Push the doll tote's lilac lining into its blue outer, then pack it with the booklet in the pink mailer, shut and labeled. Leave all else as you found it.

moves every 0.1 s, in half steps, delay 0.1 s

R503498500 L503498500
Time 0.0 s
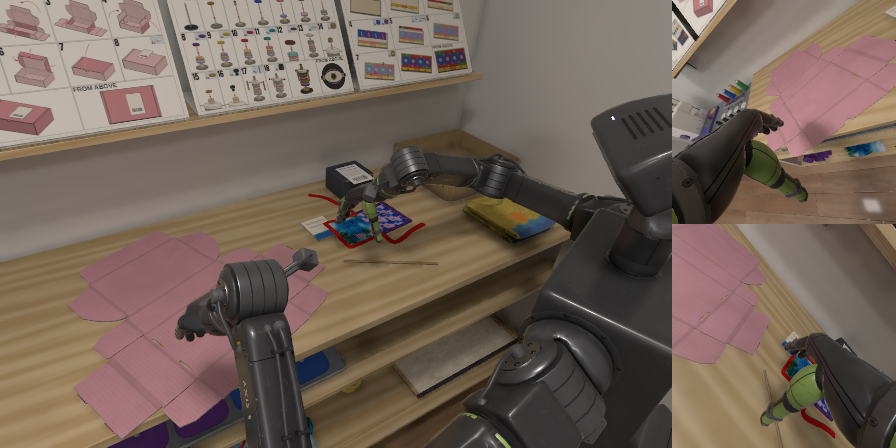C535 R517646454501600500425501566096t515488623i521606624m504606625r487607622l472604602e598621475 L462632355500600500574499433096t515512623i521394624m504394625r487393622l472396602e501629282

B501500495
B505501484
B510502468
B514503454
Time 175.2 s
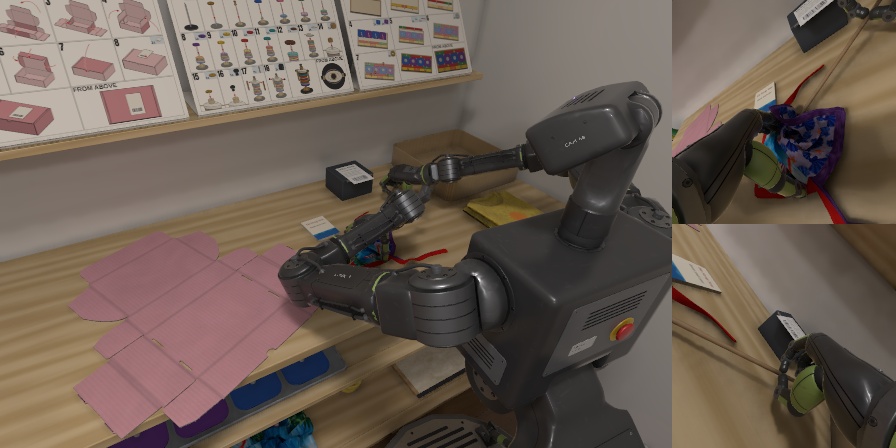C535 R547672538474591532419461543000t518537606i522552608m507545563r490542556l478542551e642607482 L526677475498600502572503430096t516508624i521394624m504394625r488393622l472396602e488645408

R501498489
R501498486
R500498482 Lt500500499
R502496480e507496499
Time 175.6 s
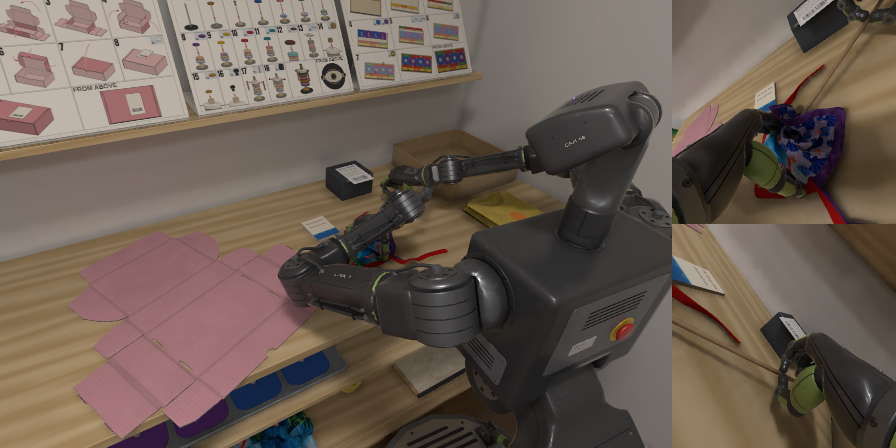C535 R547672536474591532419461543000t518537606i522552608m507545563r490542556l478542551e644608482 L526677475498600502572503430096t516508623i521394624m504394625r488393622l472396602e488645408

R502496480e507496499 Lt500499500
R501496483
R501500486 Li500501501
R501498492
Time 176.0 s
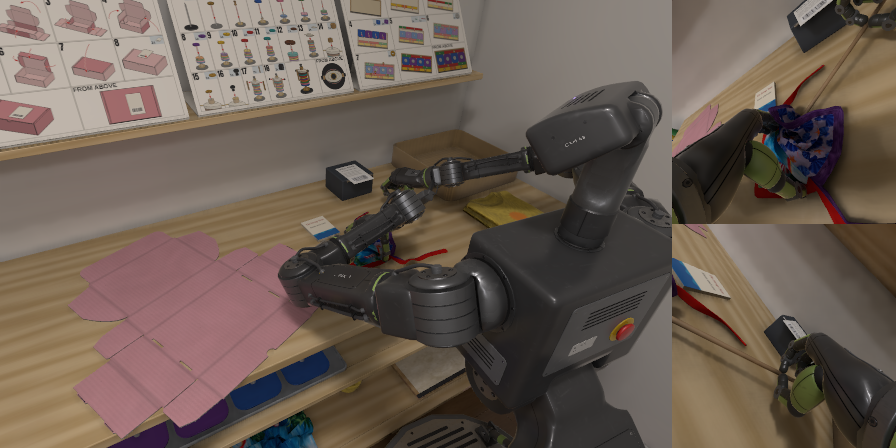C535 R547672532474591532419461544000t518537606i522552608m507545563r490542556l478542551e646608482 L526677475498600502572503430096t516508623i521394624m504394625r488393622l472396602e488645408

hold
hold
hold
hold
hold
R500498497
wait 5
R499498496
R499498493
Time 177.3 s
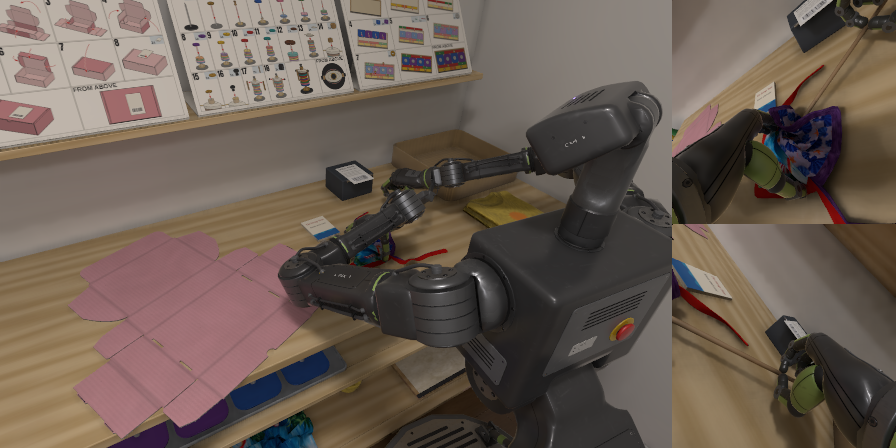C535 R547672531474591532419461543000t518537606i522552608m507545563r490542556l478542551e646609482 L526677475498600502572503430096t516508623i521394624m504394625r488393622l472396602e488645408

R500498487
R500498484
R499498483
R499496483
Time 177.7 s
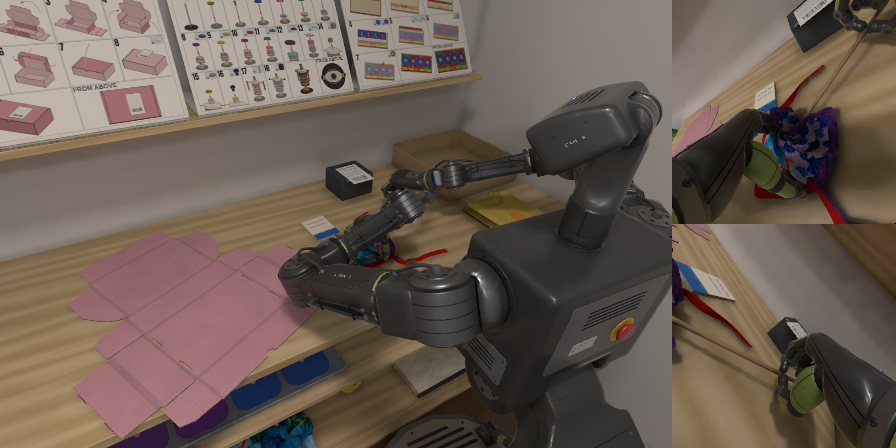C535 R547672529474591532419461543000t518537606i522552608m507545563r490542556l478542551e647609482 L526677475498600502572503430096t516508623i521394624m504394625r488393622l472396602e488645408

R499498480
R499498483
R498498486
R498498491 Lt499499501i500501500
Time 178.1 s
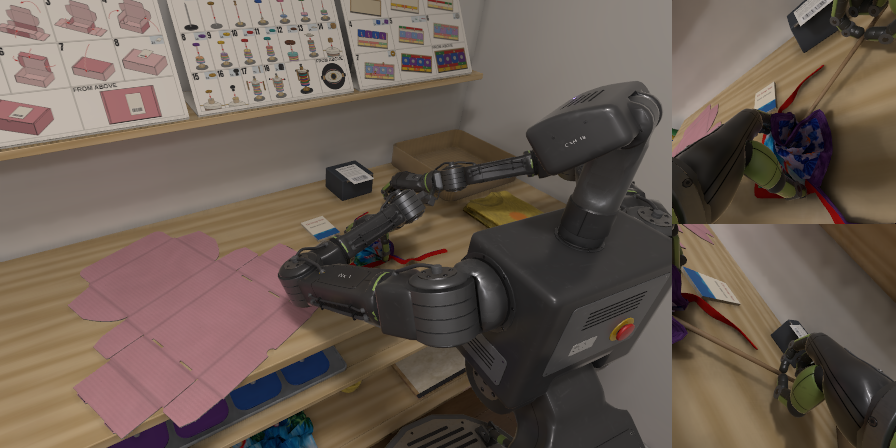C535 R547672525474591532419461544000t519537606i522552608m507545563r490542556l478542551e649610482 L526677475498600502572503430096t516508623i521394624m504394625r488393622l472396602e488645408

hold
R500498497 Li500501500
Lt499499500i500502500
Lt499500499i500504501
Li500506502
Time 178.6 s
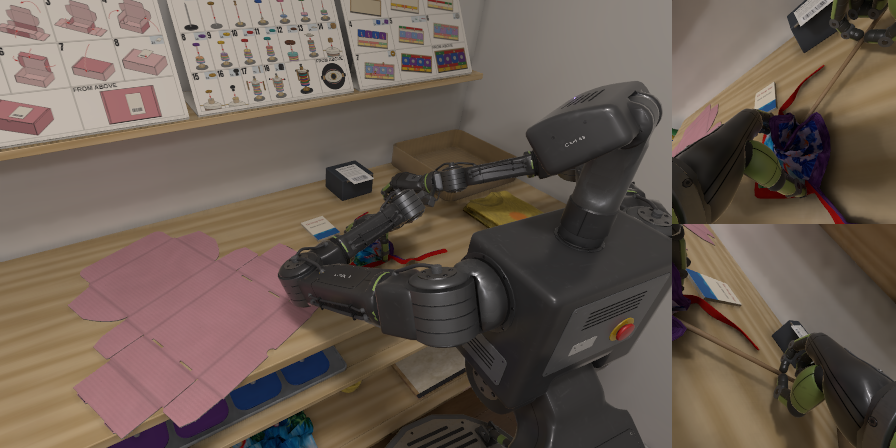C535 R547672525474591532419461543000t519537606i522552608m507545563r490542556l478542551e649611482 L526677475498600502572503430096t516508624i521396624m504394625r488393622l472396602e488645408

Li500506502
Lt500498501i500506502
hold
hold
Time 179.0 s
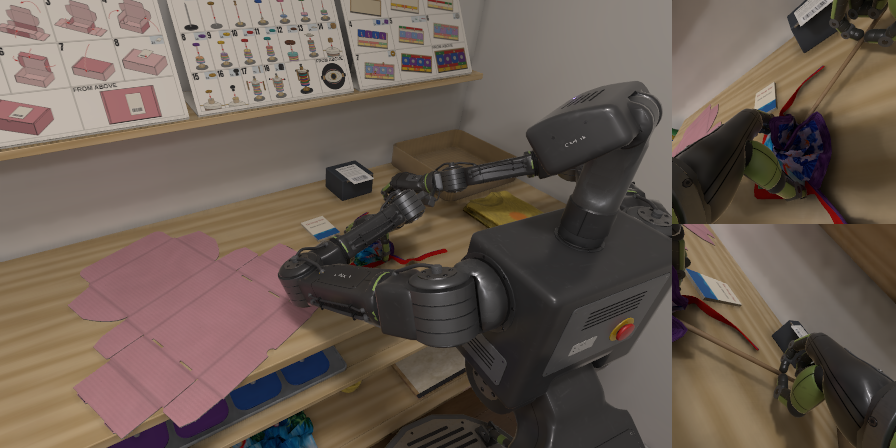C535 R547672525474591532419461543000t519537606i522552608m507545563r490542556l478542551e649611482 L526677475497600503572504430096t515509623i521400626m504394625r488393622l472396602e488645408

Li500502500
Li500501500
Lt499499500
Li500503501
Lt499500500i500503501
Li500502501
Li500501500
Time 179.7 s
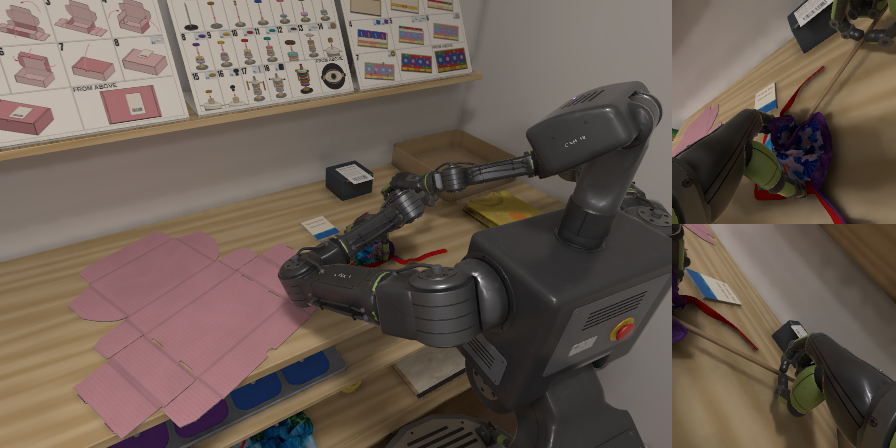C535 R547672525474591532419461543000t519537606i522552608m507545563r490542556l478542551e649611482 L526677475497600503572504430095t515508623i521402626m504394625r488393622l472396602e488645408

Li500500499
Li500498499
Li500495498
Li500494498
Li500492497
R498498494 Li500491497
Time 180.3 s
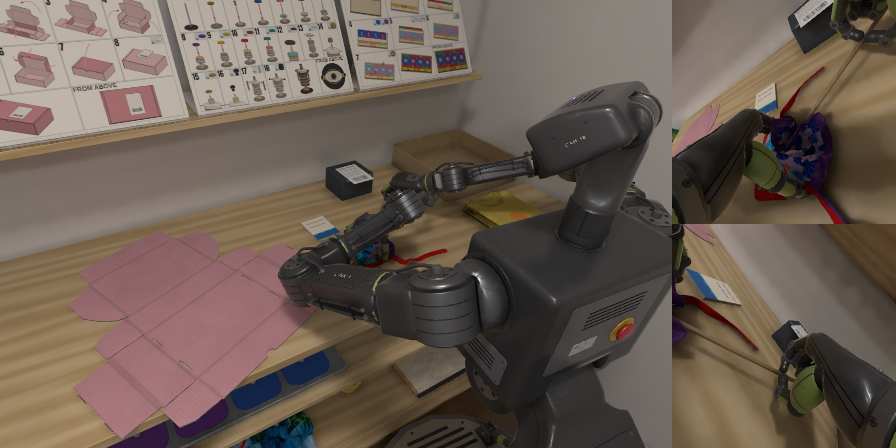C535 R547672525474591532419461543000t519537606i522552608m507545563r490542556l478542551e649611482 L526677475497600503572504430095t515508624i521402626m504394625r488393622l472396602e488645408

R498498491 Li501491497
R497498487500502500500 Li501492497
R497498484 Li501493497
R496500483500502500500 Li500497499
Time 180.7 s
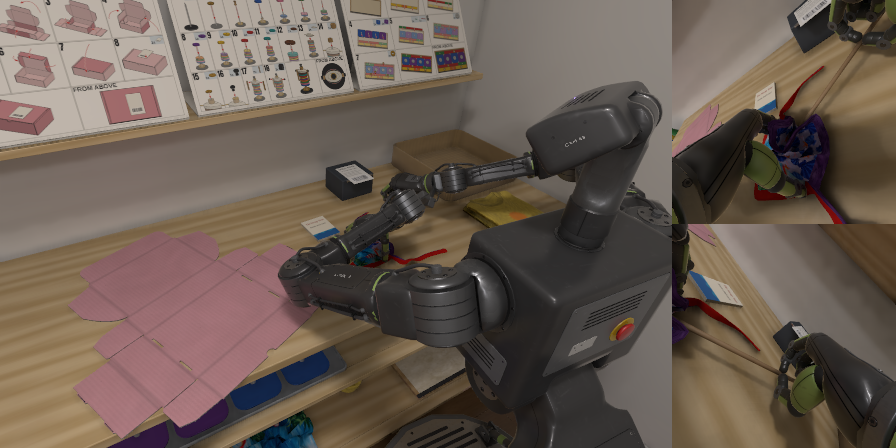C535 R546672523474591532419461544000t519537606i522552608m507545563r490542556l478542551e649611482 L526677475498600502572503430096t515508624i521396625m504394625r488393622l472396602e488645408

R496500483500504500500 Lt500500499i500498500
R496500483
R496498483500502500500 Lt500499500
R497498487
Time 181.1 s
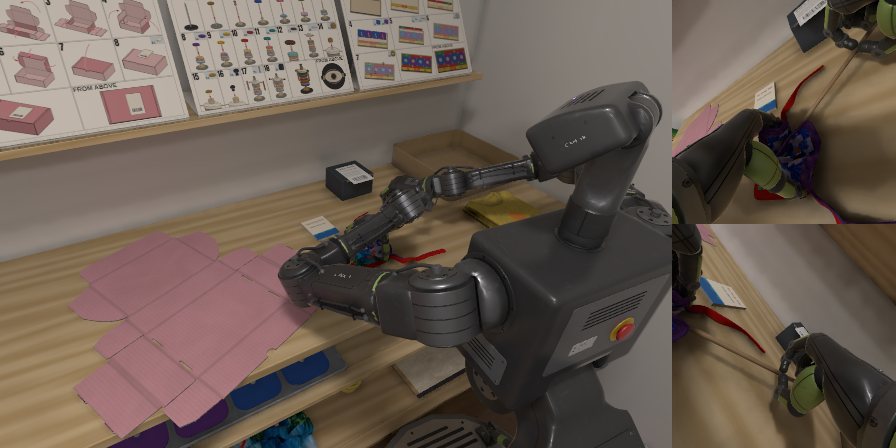C535 R545672519475591533420461546000t519537606i522552608m507545563r490542556l478542551e649613482 L526677475498600502572503430096t516509623i521394624m504394625r488393622l472396602e488645408

R498498491 Lt500498501
hold
hold
hold
hold
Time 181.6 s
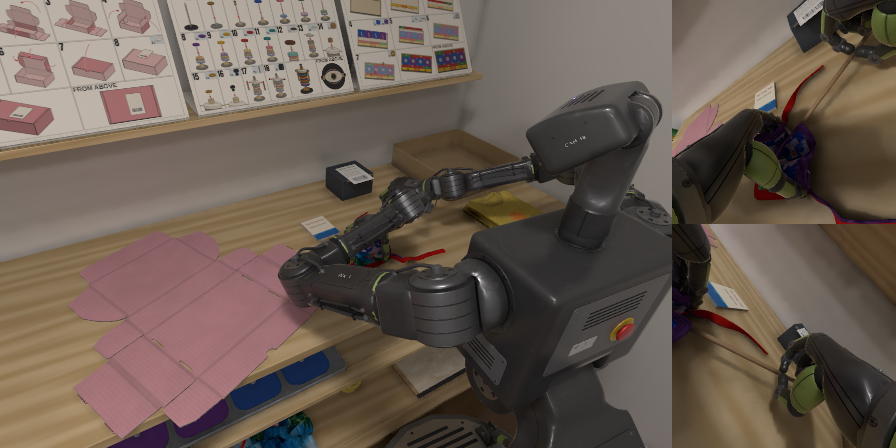C535 R545672518475591533420461546000t519537606i522552608m507545563r490542556l478542551e649613482 L526677475498600502572503430096t516508623i521394624m504394625r488393622l472396602e488645408

hold
R500498497
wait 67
R500498497502500499500
R498500494
R495500491504500499500
R495500488504502499500
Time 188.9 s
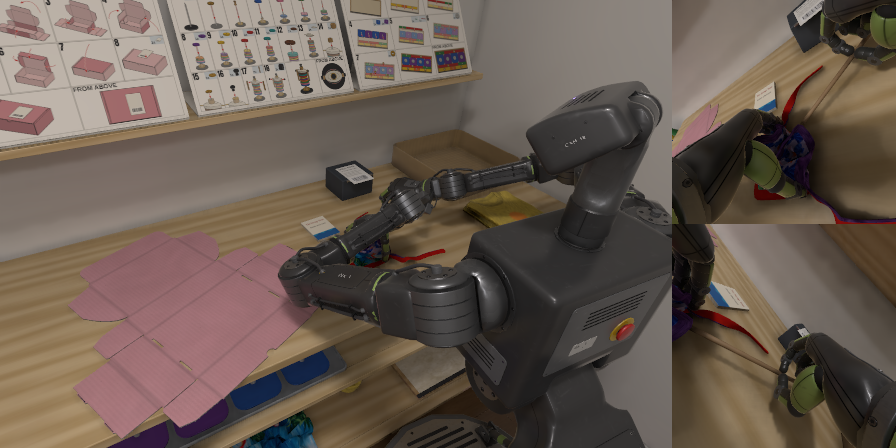C535 R544672517475591534420461546000t519537606i522552608m507545563r490542556l478542551e648614482 L526677475498600502572503430096t516508623i521394624m504394625r488393622l472396602e488645408

R496500485503502497500
R494500484502502499500
R494500484
R496500483500502500500
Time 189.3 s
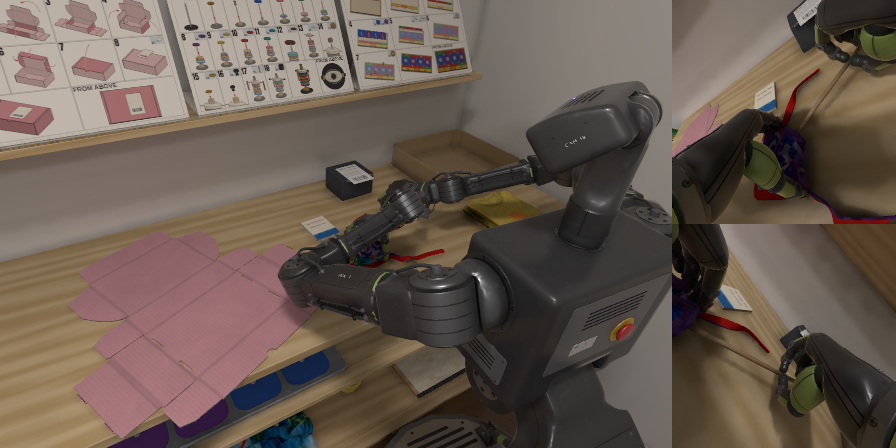C535 R544673515477590536420461546000t519537606i522552608m507545563r490542556l478542551e647615482 L526677475498600502572503430096t516508623i521394624m504394625r488393622l472396602e488645408

R496498483
R496500483500502500500e493498501
R498500488
R498498494502502499500
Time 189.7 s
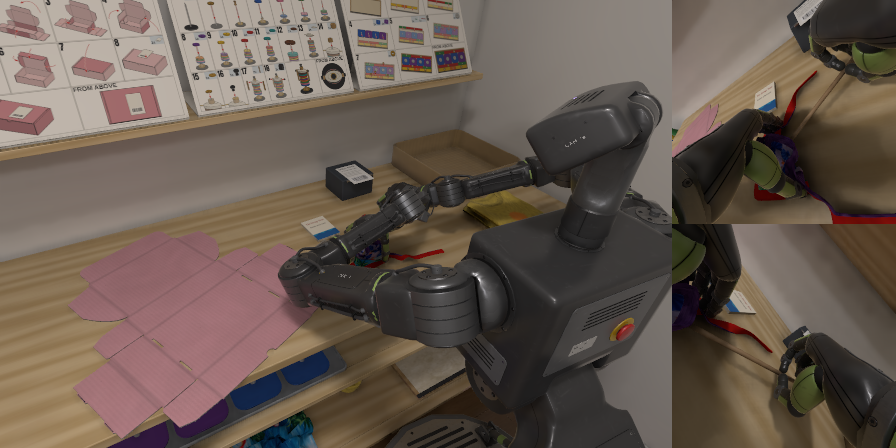C535 R543673512477591536421461547000t519537606i522552608m507545563r490542556l478542551e647615482 L526677475498600502572503430096t516508623i521394624m504394625r488393622l472396602e488645408

R499498496
hold
hold
hold
Lm500499499
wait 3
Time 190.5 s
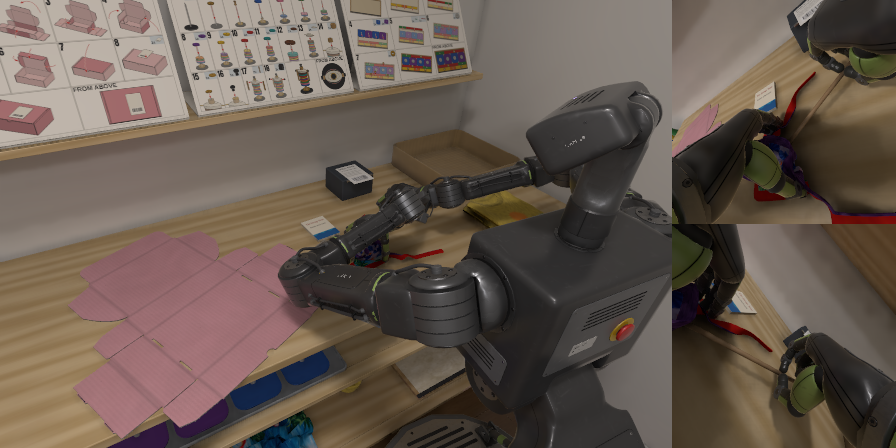C535 R543673511478590536421461548000t519537606i522552608m507545563r490542556l478542551e646615482 L526677475498600502572503430096t516508623i521394624m504394625r488393622l472396602e488645408

Lm500501500
Lm500501501
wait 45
Lt499499501
hold
Lt499499500
Lt499500499
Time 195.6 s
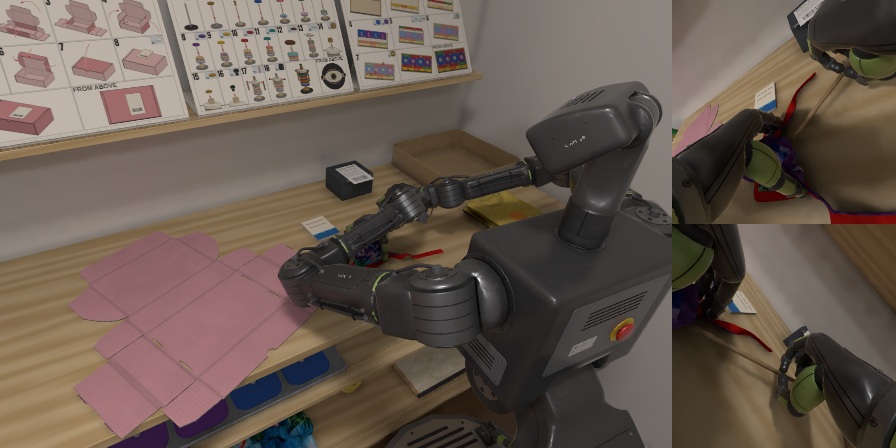C535 R543673511478590536421461548000t519537606i522552608m507545563r490542556l478542551e646615482 L526677475498600502572503430096t516508624i521394624m504394625r488393622l472396602e488645408

hold
Lt499499500
Lt499499500
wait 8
Lt500499501
hold
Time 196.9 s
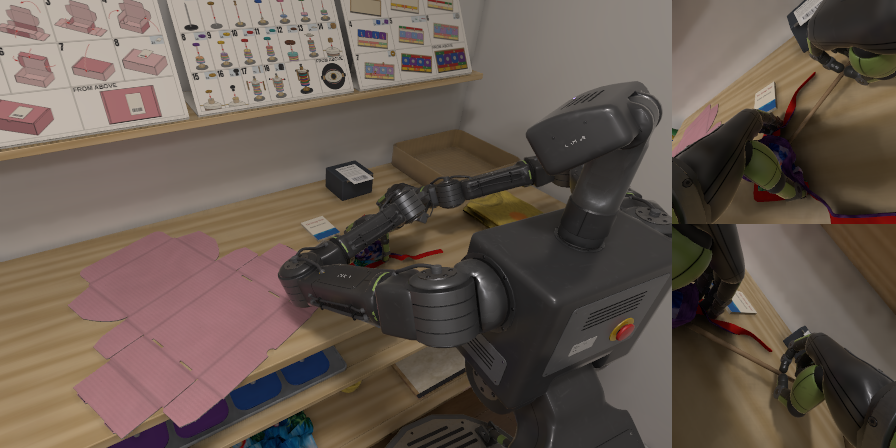C535 R543673511478590536421461548000t519537606i522552608m507545563r490542556l478542551e646615482 L526677475498600502572503430096t515509623i521394624m504394625r488393622l472396602e488645408

Lt500499500
hold
Lt500499500m500485496r498485494l497493495
Lm500481494r498482492l496494496
Lm500483495r498483491
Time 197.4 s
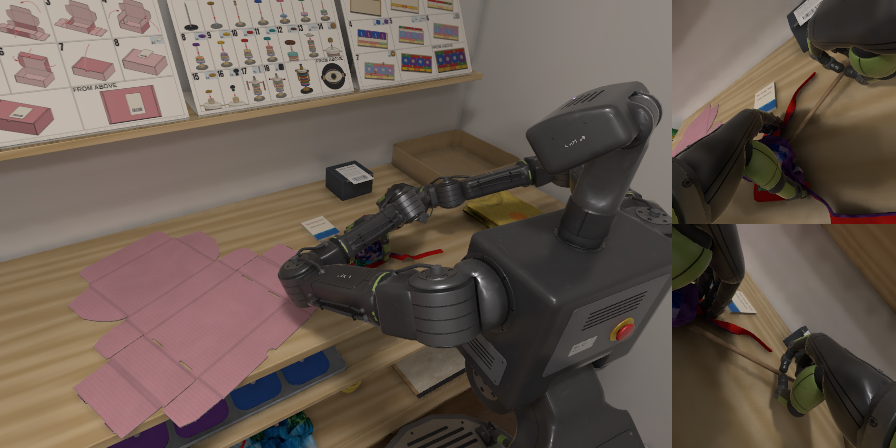C535 R543673511478590536421461548000t519537606i522552608m507545563r490542556l478542551e646615482 L526677475498600502572503430096t516509623i521394624m504390625r487389621l471394601e488645408

Lm500490497r499491495l497495496
Lm500493498l498495496
Lm500494498
Ll499495496
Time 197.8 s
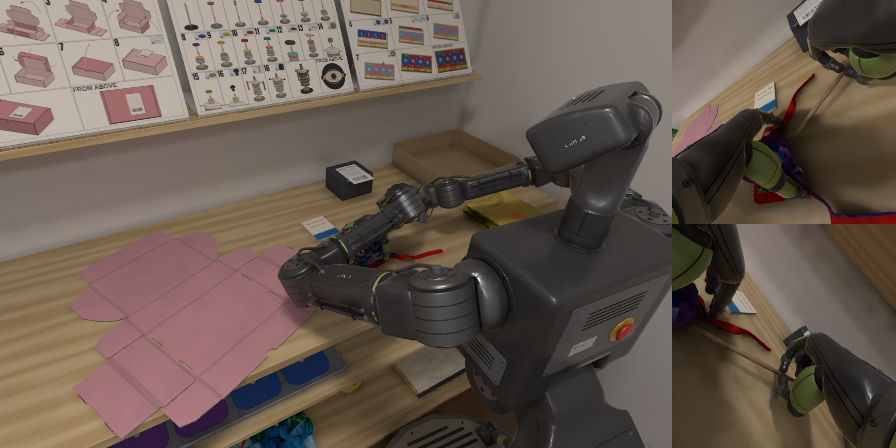C535 R543673511478590536421461548000t519537606i522552608m507545563r490542556l478542551e646615482 L526677475498600502572503430096t516509623i521394624m504371619r485372612l468390599e488645408

Ll499495496
Ll499495496
Ll499497497
hold
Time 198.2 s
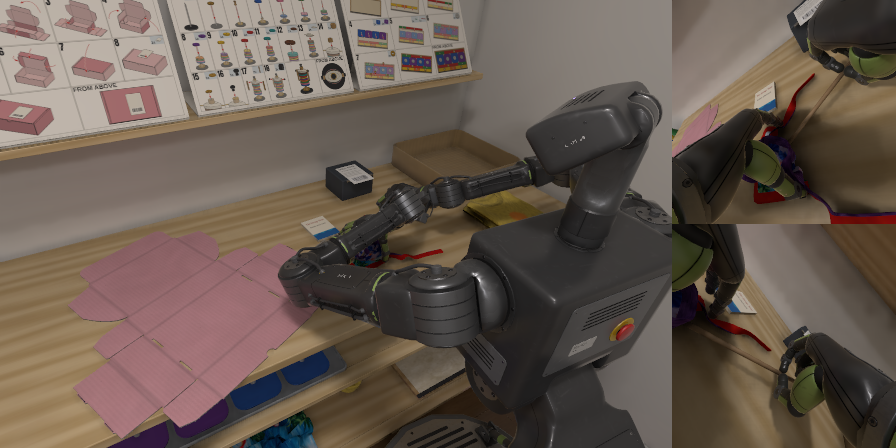C535 R543673511478590536421461548000t519537606i522552608m507545563r490542556l478542551e646615482 L526677475498600502572503430096t516508623i521394624m504367618r485372612l467385594e488645408

hold
Ll499498498
Ll499497497
R502496499503500503500 L500502497500500500500
R502496499505498509500 L500504497499500498500
R502496499509498514500 L499504498497500497500
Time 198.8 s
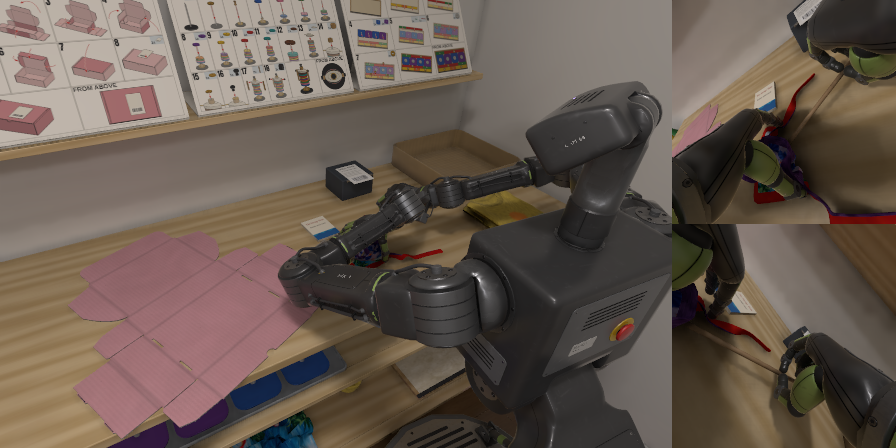C535 R542673511476590537422459547000t519537606i522552608m507545563r490542556l478542551e647617482 L526678475499600502572502430096t515508623i521394624m504367618r485372612l467385595e488645408

R503496497513498518500 L499504498496500498500
R502496496513498518500 L502504499497502500500
R503496497509498514500 L503502500500506500500
R502496499506498508500 L504502502500514500500
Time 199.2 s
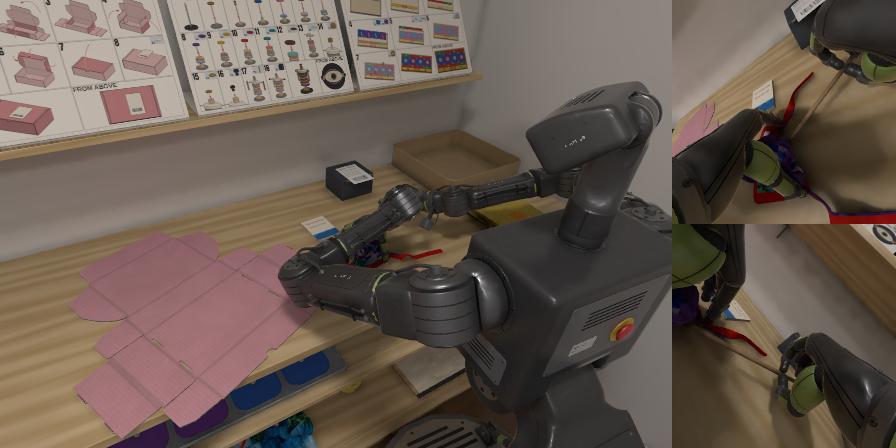C535 R542672511466584543426448543000t519537606i522552608m507545563r490542556l478542551e651624481 L526678475500600499571499430096t515508623i521393624m504367618r485372612l467385594e488645408

L507502502500520500500i500501501
L508502504500524500500
L509502505500526500500
L511502507500526500500
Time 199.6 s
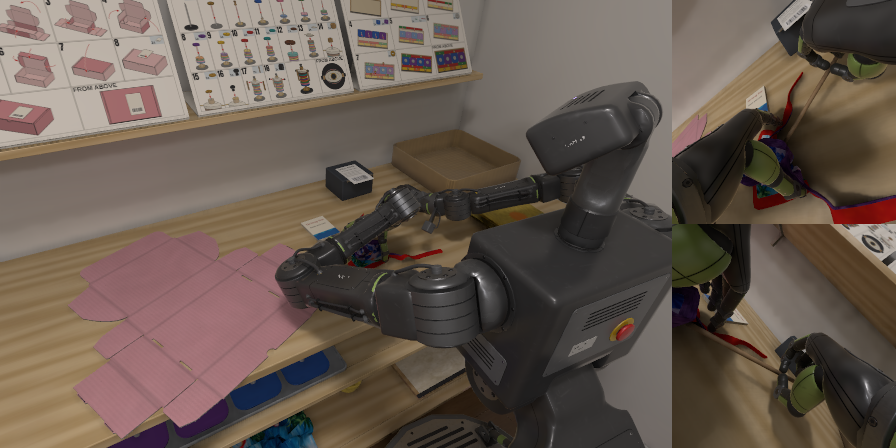C535 R542672511463581545428444541000t519537606i522552608m507545563r490542556l478542551e653626480 L528678476501600499561499421096t516508623i520393624m504367618r485372612l466385594e486645406

L509504505500524500500
L508504504500520500500
L507502502500514500500
L504502499500508500500
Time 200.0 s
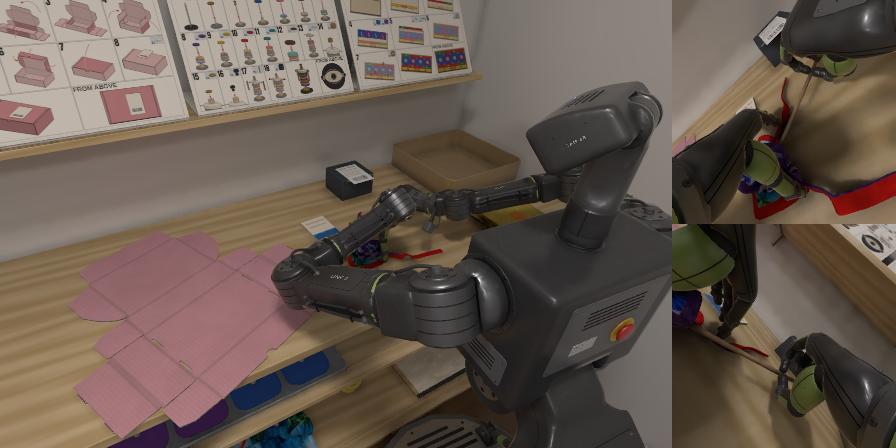C535 R543672511463581545428444541000t519537606i522552608m507545563r490542556l478542551e653626480 L529678478500600499547499412096t515508623i520393624m504367618r485372612l466385594e485644405

hold
hold
hold
hold
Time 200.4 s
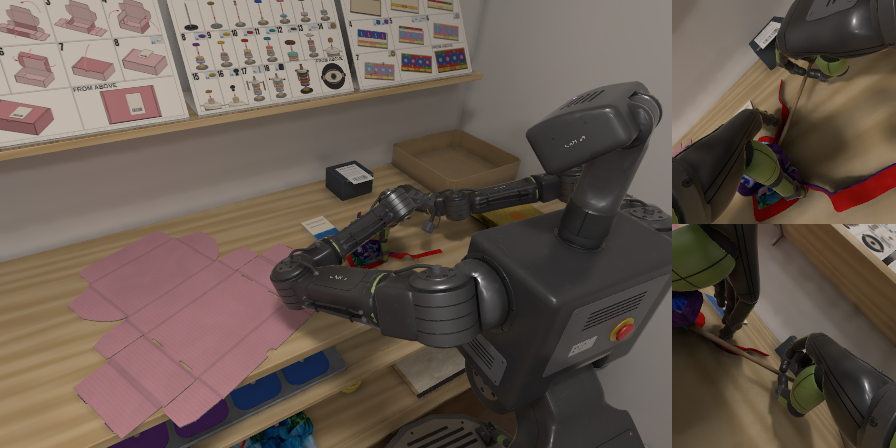C535 R543672511463581545428444541000t519537606i522552608m507545563r490542556l478542551e653626480 L530678478500600500544499410096t515508623i520394624m504367618r485372612l466384594e484644405

L502504499
hold
hold
hold
hold
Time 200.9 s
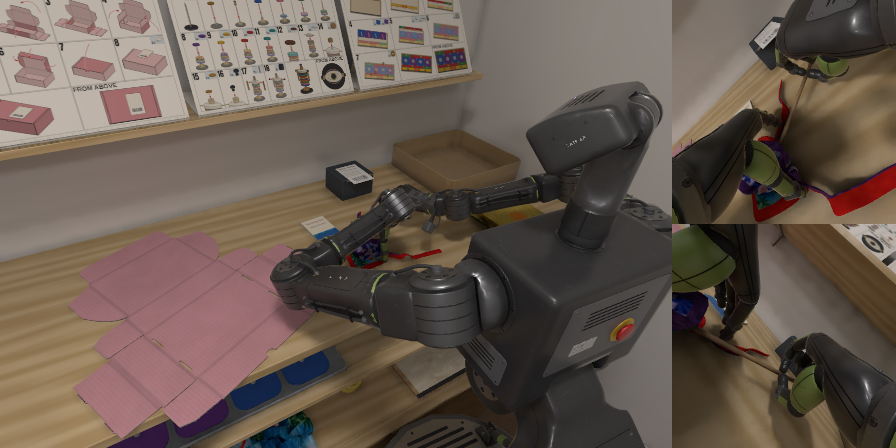C535 R542672511463581545428444541000t519537606i522552608m507545563r490542556l478542551e653626480 L530678478500600500544500410096t515509623i520394624m504367618r485372612l466384594e484644405

hold
hold
hold
hold
hold
Ll500499499
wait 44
R501498502
R504498507
R509496516
R512494521
R514494522
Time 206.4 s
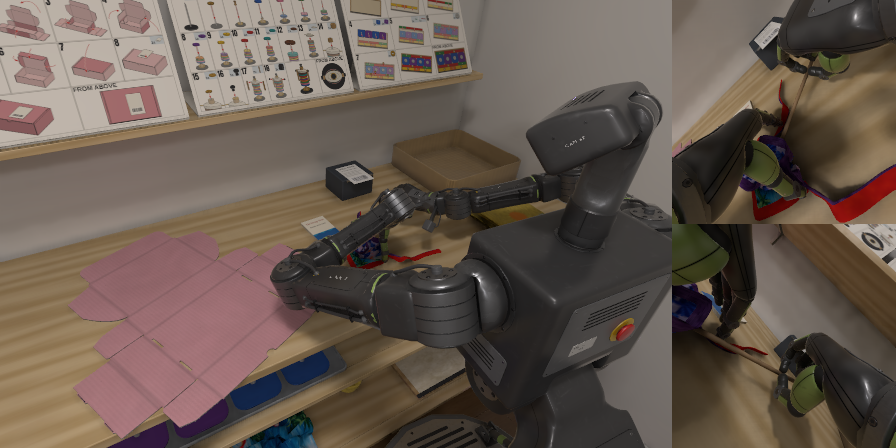C535 R543672513463581545427444541000t519537606i522552608m507545563r490542556l478542551e653626480 L530678478501600500544500410096t515509623i520394624m504367618r485372612l466384594e484644405

R513494525
R515492527
R515492527e508486501
R513494525
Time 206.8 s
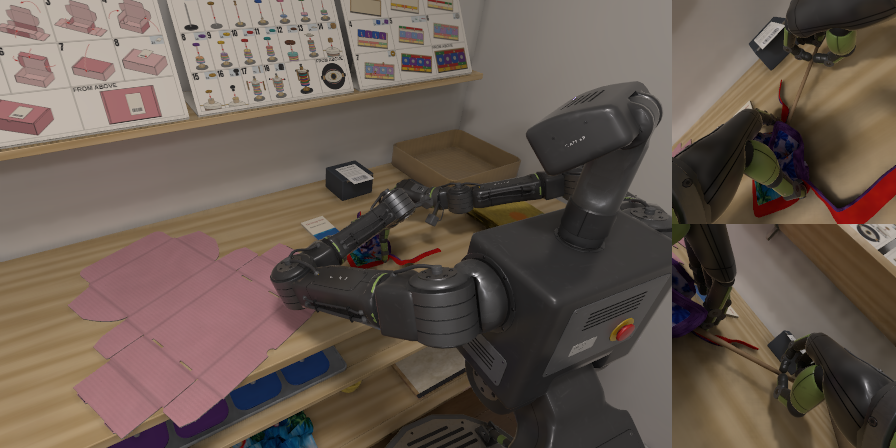C535 R546671519463581545427444541000t519537606i522552608m507545563r490542556l478542551e656625480 L530678478501600500544499410096t515509623i520393624m504367618r485372612l466384594e484644405

R513494525
R516494526
R516492526
R516492526
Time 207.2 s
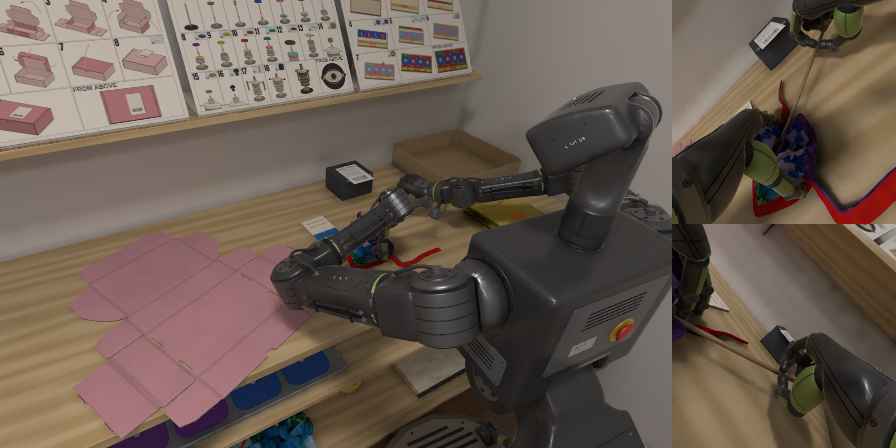C535 R549670525463581545427444541000t519537606i522552608m507545563r490542556l478542551e657623480 L530678478501600500544499410096t515509623i520393624m504367618r485372612l466384594e484644405

R515490527501500502500
R518488527503498503500
R520486530505498503500
R521484532505500503500
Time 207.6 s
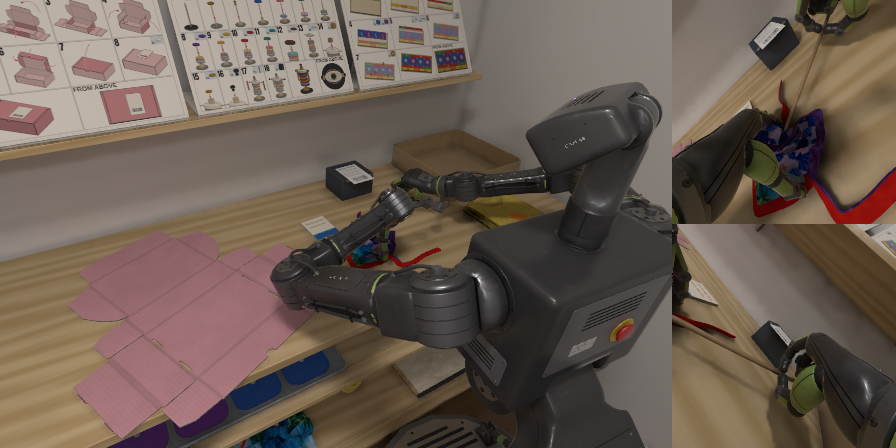C535 R554668532461580546428443539000t519537606i522552608m507545563r490542556l478542551e661622479 L530678478501600500544499410096t515509623i520393624m504367618r485372612l466384594e484644405

R521482532507500505500
R522482529508498504500
R520484527507500502500
R514486520505500503500
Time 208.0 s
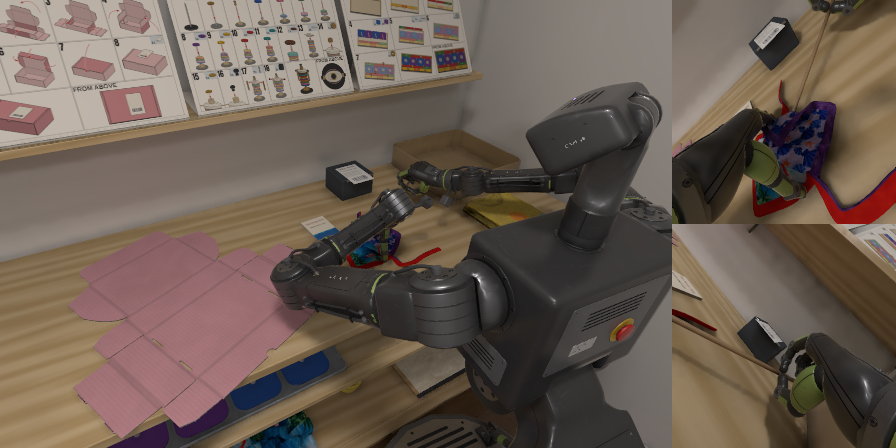C535 R558665538459577549429440536000t519537606i522552608m507545563r490542556l478542551e663623478 L530678478501600500544499410096t515509623i520393624m504367618r485372612l466384594e484644405

R510490512
R504494505
hold
hold
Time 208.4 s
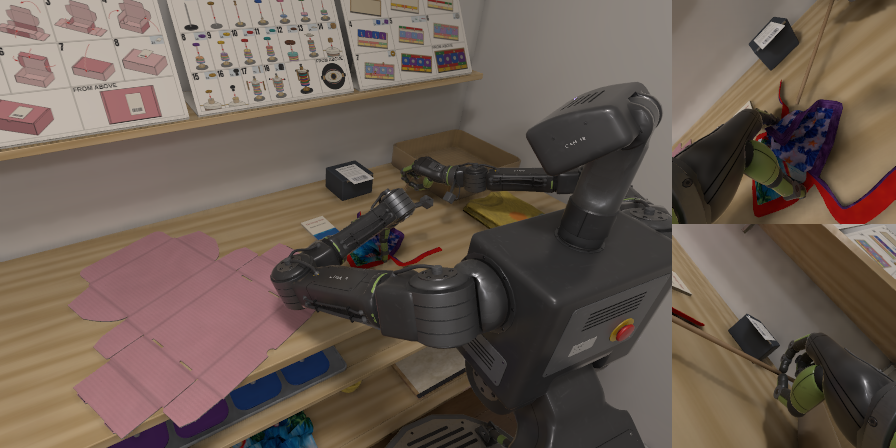C535 R560663542458575550430438535000t519537606i522552608m507545563r490542556l478542551e664624478 L530678478501600500544499410096t515509623i520393624m504367618r485372612l466384594e484644405

hold
hold
R509486495506502500500
R519470492511506501500
R530452486517512501500e535486489
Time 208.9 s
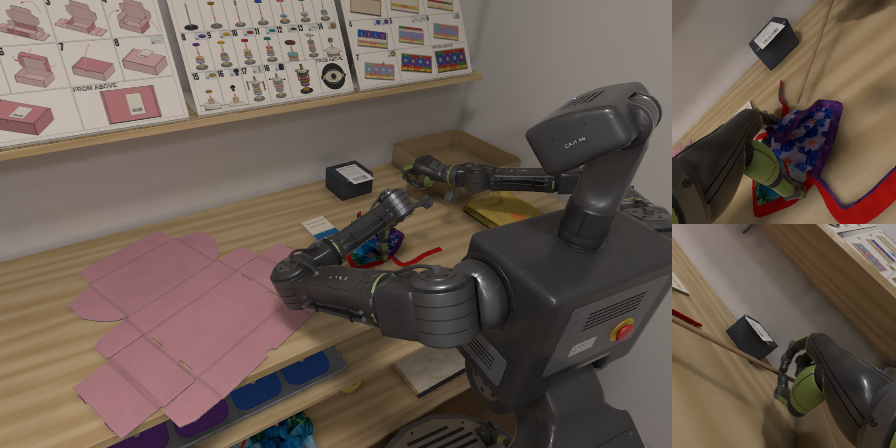C535 R561661541459574553431437534000t519537606i522552608m507545563r490542556l478542551e665624478 L530678478501600500544499410096t515509623i520393624m504367618r485372612l466384594e484644405

R537440479520516502500
R532442473518516500500
R521456469516512500500
R507468465513508500500
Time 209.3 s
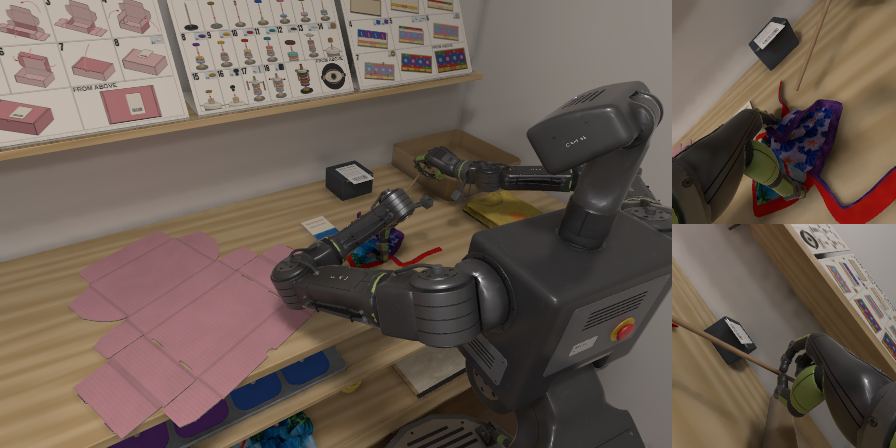C535 R568649537465565567435432532000t519537606i522552608m507545563r490542556l478542551e673621475 L530678478500600500544499410096t515509623i520393624m504367618r485372612l466384594e484644405

R498480460509506498500
R491484458509506498500
R491484458509506498500
R494486458506504498500
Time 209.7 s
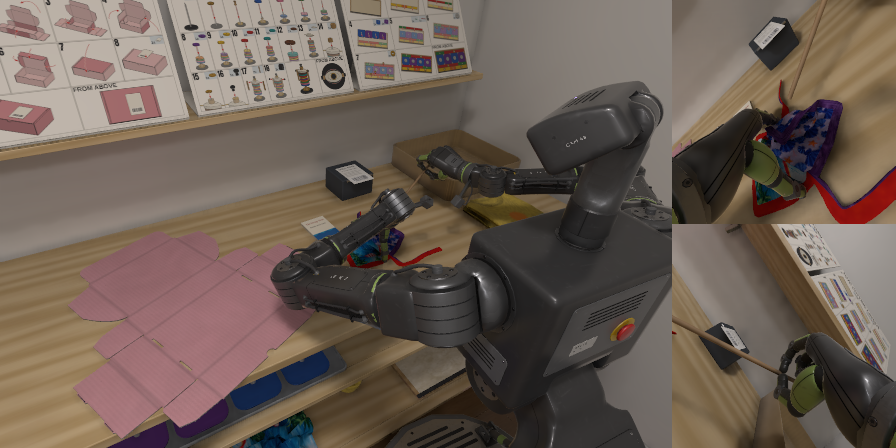C535 R568644528469560574436430530000t519537606i522552608m507545563r490542556l478542551e674621474 L530678478501600500544499410096t515509623i520393624m504367618r485372612l466384594e484644405

R494486458506504498500e493496504
R493484461507504499500e488496505
R493486464507504499500e491496505
R495490473504504499500
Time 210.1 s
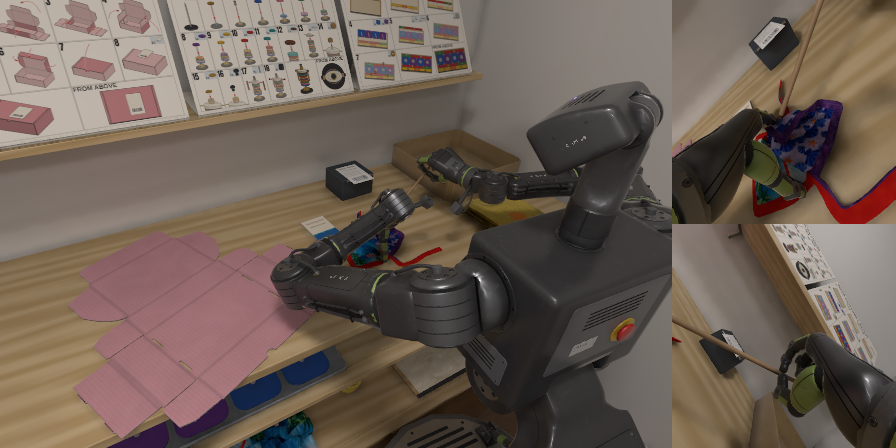C535 R567642521472557577436429529000t519537606i522552608m507545563r490542556l478542551e673621475 L530678478501600500544499410096t515509623i520393624m504367618r485372612l466384594e484644405

R497492481
R497494490502502499500
R499498496502500499500
hold
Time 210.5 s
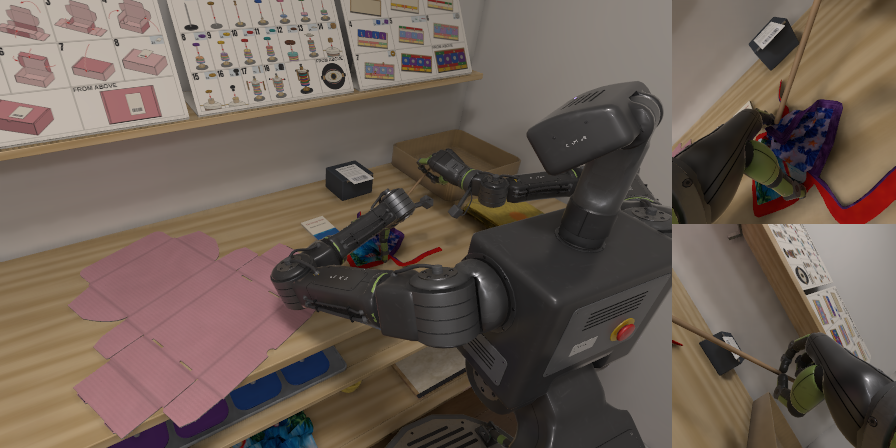C535 R566641518473556579436429529000t519537606i522552608m507545563r490542556l478542551e672620476 L530678478501600500544499410096t515509623i520393624m504367618r485372612l466384594e484644405

hold
R497500497
R496504495
R496510495
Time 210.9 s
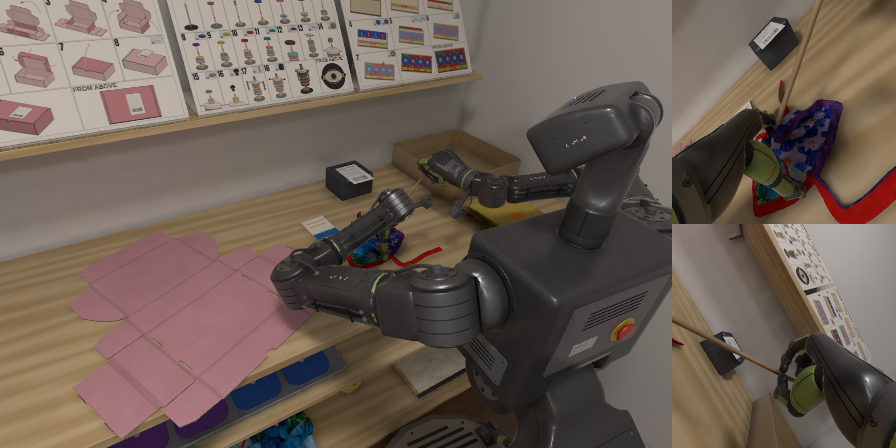C535 R566641517473556579436429529000t519537606i522552608m507545563r490542556l478542551e671621476 L530678478501600500544499410096t515509623i520393624m504367618r485372612l466384594e484644405

R496514495
R495516494
R496516493
R499514490
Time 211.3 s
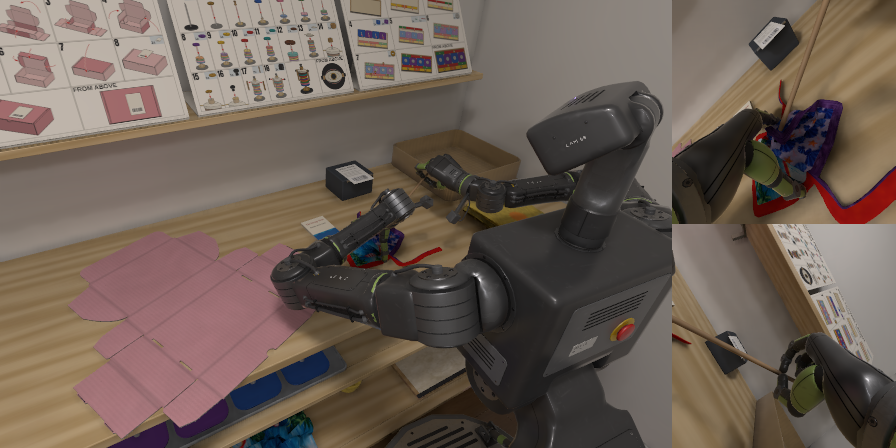C535 R565644517473556579436429528000t519537606i522552608m507545563r490542556l478542551e671623476 L530678478501600500544499410096t515509623i520393624m504367618r485372612l466384594e484644405

R501514489
R501512489
R499512490
R501508492
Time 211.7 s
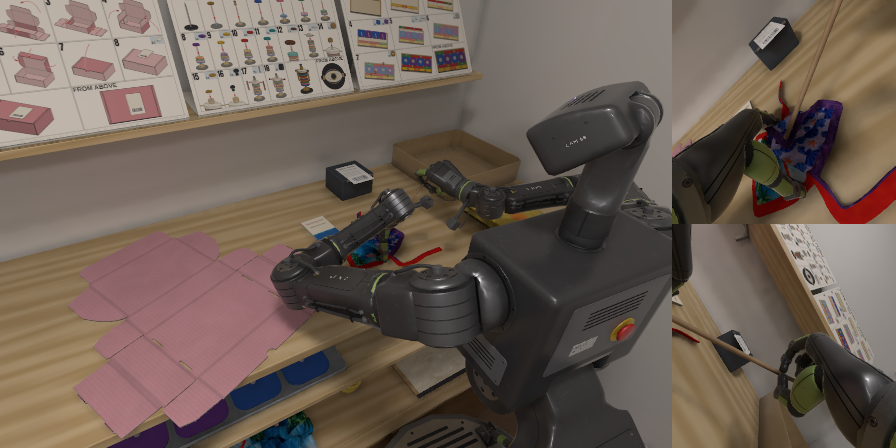C535 R566648515473556579436429529000t519537606i522552608m507545563r490542556l478542551e670625476 L530678478501600500544499410096t515509623i520393624m504367618r485372612l466384594e484644405

R500504494
hold
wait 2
R499500498
R499502496
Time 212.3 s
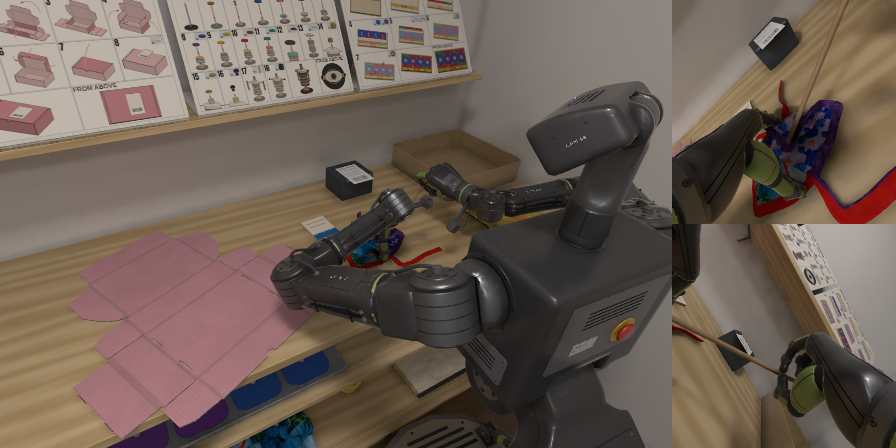C535 R566649514473556579436429529000t519537606i522552608m507545563r490542556l478542551e670626475 L530678478501600500544499410096t515509623i520393624m504367618r485372612l466384594e484644405

R499506496
R499510496
R497510497
R497510497
